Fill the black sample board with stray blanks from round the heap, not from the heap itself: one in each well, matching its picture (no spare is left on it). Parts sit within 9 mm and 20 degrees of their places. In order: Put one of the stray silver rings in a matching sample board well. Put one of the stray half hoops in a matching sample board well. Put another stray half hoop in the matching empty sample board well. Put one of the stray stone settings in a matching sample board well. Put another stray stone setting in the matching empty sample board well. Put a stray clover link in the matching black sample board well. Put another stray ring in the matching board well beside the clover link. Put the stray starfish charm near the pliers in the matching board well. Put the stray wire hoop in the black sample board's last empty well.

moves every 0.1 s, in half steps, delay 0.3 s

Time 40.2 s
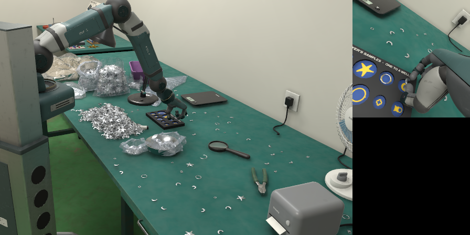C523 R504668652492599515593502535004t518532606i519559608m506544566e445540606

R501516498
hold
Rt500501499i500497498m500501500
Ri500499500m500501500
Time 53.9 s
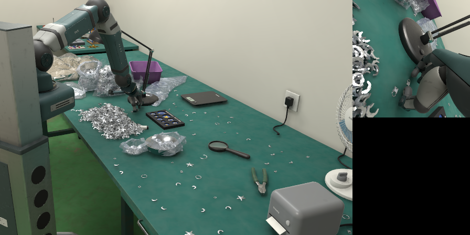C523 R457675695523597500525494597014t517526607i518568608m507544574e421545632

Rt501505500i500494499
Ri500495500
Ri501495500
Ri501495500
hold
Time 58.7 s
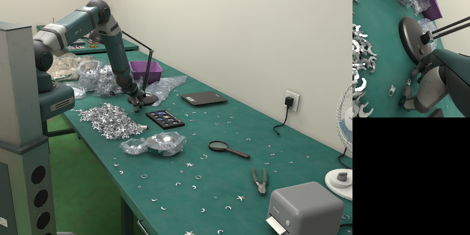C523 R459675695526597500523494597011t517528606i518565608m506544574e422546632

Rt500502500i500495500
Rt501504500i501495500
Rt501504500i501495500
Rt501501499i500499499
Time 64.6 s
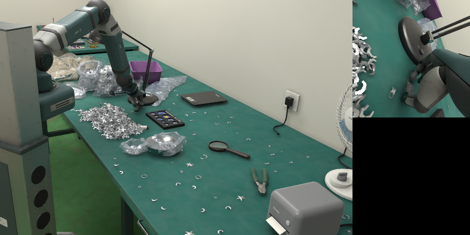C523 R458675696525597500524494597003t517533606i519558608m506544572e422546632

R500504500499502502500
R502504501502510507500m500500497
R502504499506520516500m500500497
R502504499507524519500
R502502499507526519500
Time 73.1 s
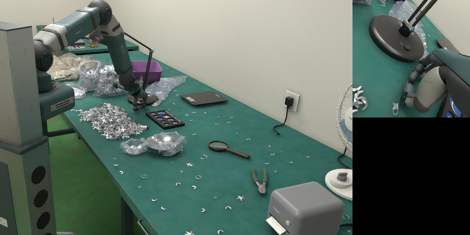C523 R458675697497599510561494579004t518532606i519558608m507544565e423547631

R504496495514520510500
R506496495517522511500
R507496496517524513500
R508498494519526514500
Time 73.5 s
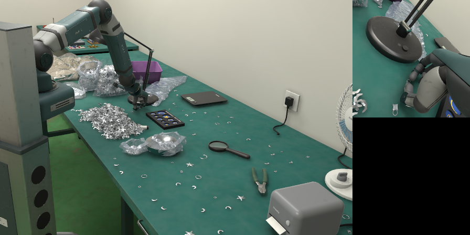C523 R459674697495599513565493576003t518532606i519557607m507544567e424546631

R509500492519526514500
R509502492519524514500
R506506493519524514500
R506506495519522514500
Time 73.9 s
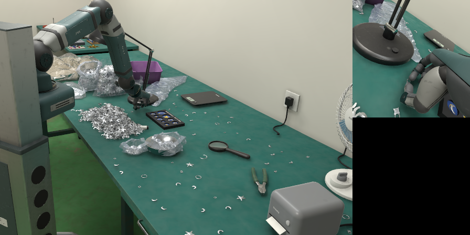C523 R460673697489596527578491562003t518532606i519557607m507544567e425546630

R506504495517520513500
R505504497512514508500
R503504497507508504500
hold
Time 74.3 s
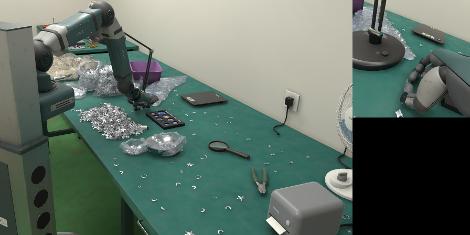C523 R461673696486590542588492547003t518532606i519557607m507544567e426548630

hold
hold
Ri500499500
Rt501500500i500499500
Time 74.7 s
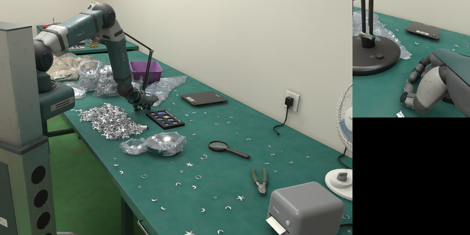C523 R462674696485586549591494540003t518532606i519557607m507544567e427550630

Rt500498500i500502500
Rt500496501i500503500
Rt500498500i500505500m500500501
Rt500501500i499504500m500500504
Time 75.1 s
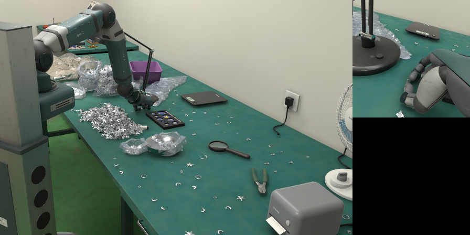C523 R462674695485586548591494540003t518532606i519557608m507544567e427550630

Rm500500505
R500496500498498499500m500500504
R500494500493492494500m500500503
R500492500483482487500
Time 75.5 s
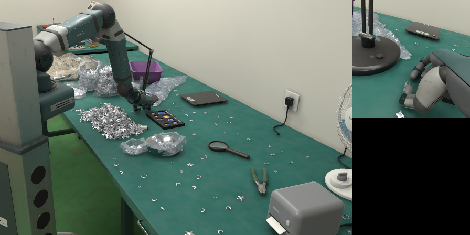C523 R462674695485586548591494540007t518530606i518562608m507543570e427550630

R502490499476474482500t499496500i499504500
R503488497473470479500
R506488495471466477500
R506490493469464476500
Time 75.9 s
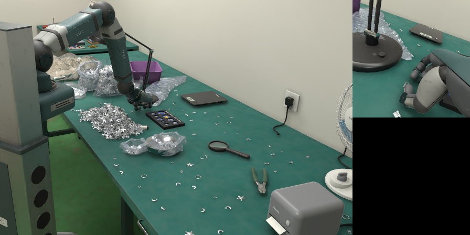C523 R462673695487591540587491549007t518531606i518563608m507543574e427548630

R506492493471464479500
R504494493473464479500
R504496495475464480500
R503496497476466482500
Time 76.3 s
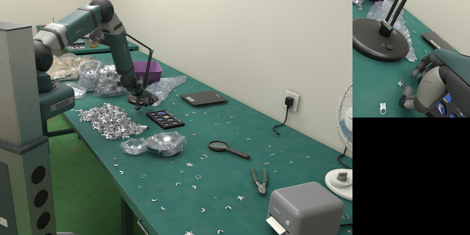C523 R463671693495598517570491570013t517527606i517567608m507543574e426544628

R503496497483474489500
R501496498491488495500
hold
R500500500500500500500
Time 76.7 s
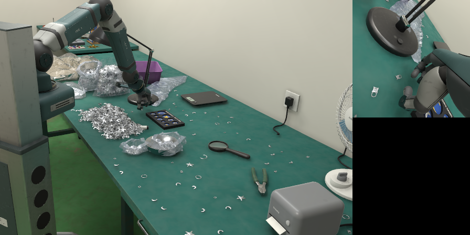C523 R464670691507600500550497587013t517527606i517567608m507543574e425542628

hold
R496502505502502501500
R489504516503504505500
R485510521503504505500
R485518521503504505500
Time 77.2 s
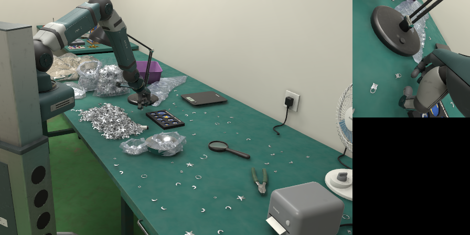C523 R465670691508600497547498588013t517527606i517567608m507543574e425542628

R489524516503504505500
R493524508
R497516503
R500508500
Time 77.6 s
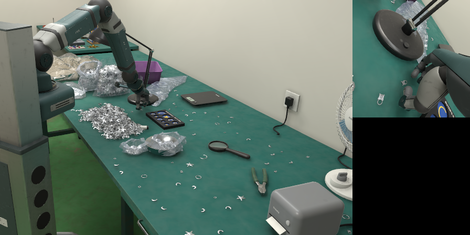C523 R462673695504600500550498587013t517527606i517567608m507543574e424544630

Ri500501500
hold
Rt500505501i500496501
hold
Ri500496500
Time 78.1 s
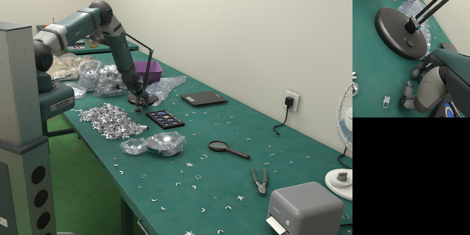C523 R461675696503600500550498586013t517527606i517567607m507543574e424547631

Ri501495500
Ri501495500
Rt501502500i501495500
Rt500503500i500495500
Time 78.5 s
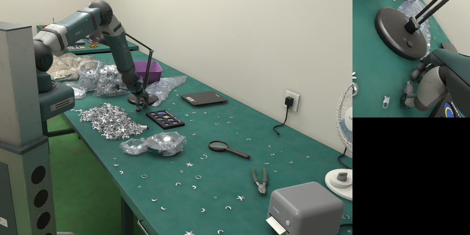C523 R461675696503600500550498586007t517531607i518563608m507543574e424547631

Rt500503500i500495500
Rt500503500i500496500
Rt500503500i500496500
Rt500503500
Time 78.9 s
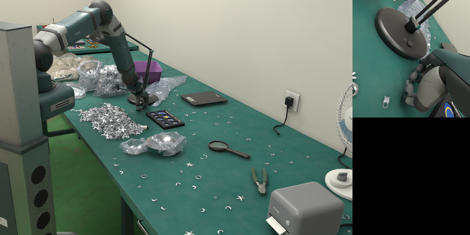C523 R461675696503600500550498586001t517534606i519556607m507543574e424547631

Rt500499500i500500501
Rt500501498i500499499m500500499
Rt501502498i501498498m500500497
hold
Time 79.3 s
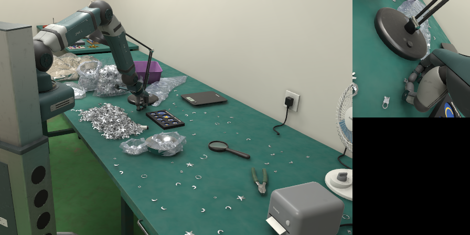C523 R461675696503600500550498586000t517536607i519553608m507543574e424547631

Rt501503499i501497499m500500497
Ri500498500m500500497
R500500500m500500497
Ri500499500m500500497
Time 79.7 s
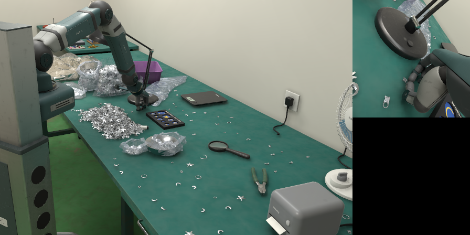C523 R461675696503600500550498586000t518537605i520552606m507543571e424547631

R500500500500502500500m500500497
R501500498505510506500t500502500
R502498499507520511500t500501500m500501499
R502498501505516510500i500499501
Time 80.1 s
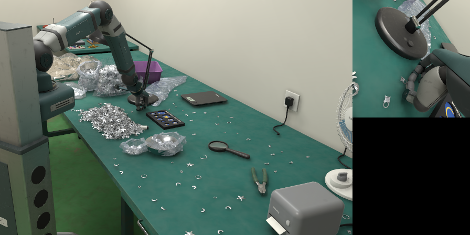C523 R461675696503600500550498586000t518538605i520550606m507544567e424547631

Rt500501500m500500501
R500500500i500499500
Ri500498499
R500494500502502501500t500502499m500500501
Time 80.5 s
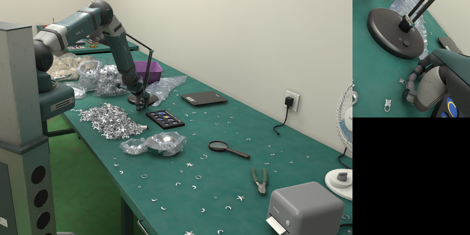C523 R461675696497600504559499581000t518538606i520551607m507544566e425547631

R500486500501504502500
R504480493503508505500t500501500i500501500m500500502
R508478481505514506500t500497500i499507500
R511484478507516506500t500493501i498512501m499501504
R511488478507514506500t500492501i498511501m499501504
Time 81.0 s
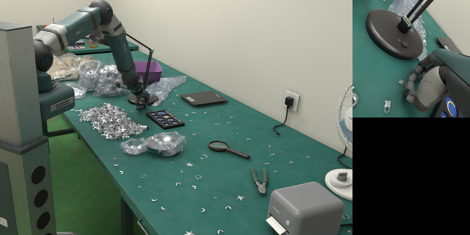C523 R461674696497600504560499580000t518538606i520550607m507544567e424546630

R506494485503510505500
Rt500498500m500500502
R501500498
Rm500499501
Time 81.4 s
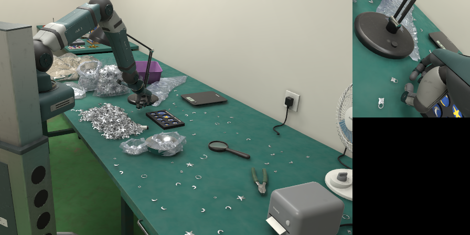C523 R463671693493599508567498574003t518534606i518559608m506544570e425542628

Rm500499501
R492502506499496498500
R483504516497490495500m500500501
R475510522497486495500
R472518523497486495500
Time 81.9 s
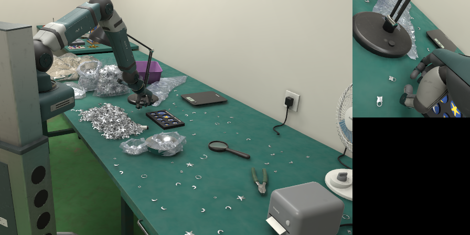C523 R463670691492599509569499573008t517530607i518563608m506544574e426542628

R480524517497490497500
R489524507
R498516501
hold
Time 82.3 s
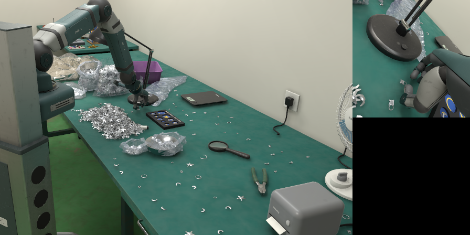C523 R458673696495600507562498579008t518530607i518563608m506544574e423544630

R500504500
Rt500502500i500498500
Rt500505500i501495500
hold
Ri500495500
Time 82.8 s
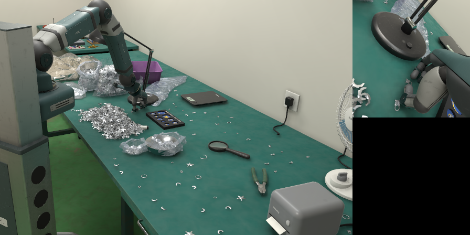C523 R458675696495600506561498579008t518530606i518563608m506544574e423547631

Ri500495500
Rt500501500i500495500
Rt500497500i500495500
Ri500495500
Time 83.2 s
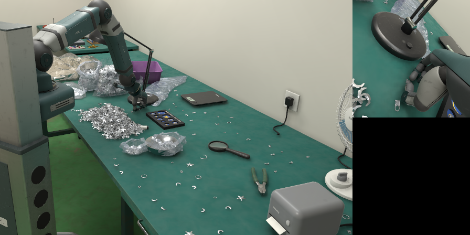C523 R458675696495600506561498579001t518535606i518558608m506544574e423547631

Rt500501499i500499499
Rt500505499i500499499m500500497
hold
Ri501497499m500500497
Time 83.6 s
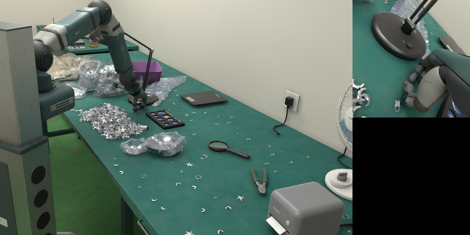C523 R458675696495600506561498579000t517533606i519553608m506544574e423547631

Rm500500497
Rm500500497
hold
Rm500500497
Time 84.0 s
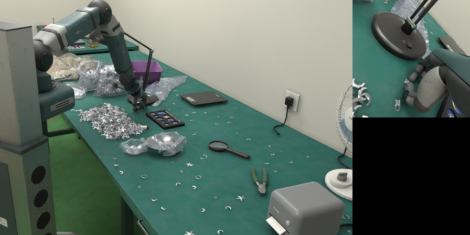C523 R457675696495600506561498579000t517535606i519553607m506544571e423547631

Ri500498499m500500497
R500502500t501502499
R500500500
hold
Rm500500501
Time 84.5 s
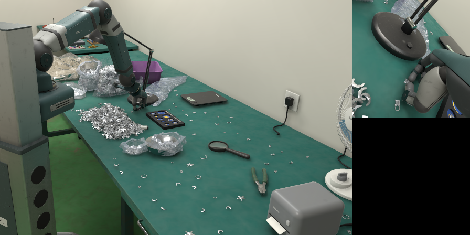C523 R457675696495600506561498579000t517535606i520553607m506544567e423547631

R501498498t500502500
hold
R502498501m500500501
R500496500t500502499i500499500
